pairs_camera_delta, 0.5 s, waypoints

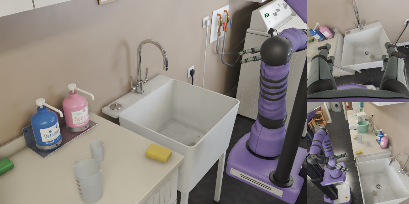R 431 -206 1405, -74 19 64, 62 -16 77, 126, tips 18 -74 147, 18 74 147, -18 74 147, -18 -74 147. Camera 1793, 0 -86 -51

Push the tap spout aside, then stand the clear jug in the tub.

position x=-75 y=-26 z=+102 rotation rx=-4.1 ry=+1.5 rz=-13.8
